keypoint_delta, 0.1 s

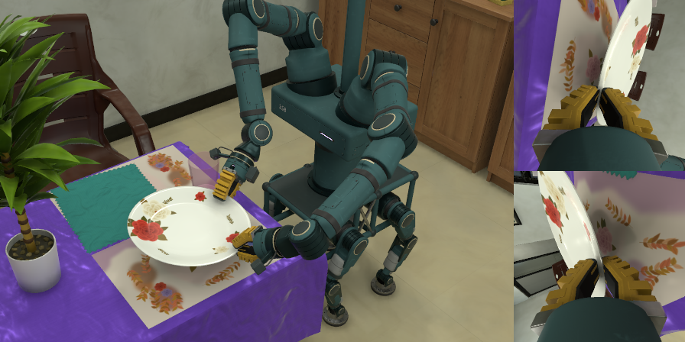R -90 1011 1293, -47 55 -69, 21 83 52, 2. L -34 1010 1102, -76 49 42, -36 -86 35, 1. Camera 1109, 0 58 81, 100 0 0

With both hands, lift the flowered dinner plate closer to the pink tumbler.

R523521511501504504499497499 L519523512504503503501495506
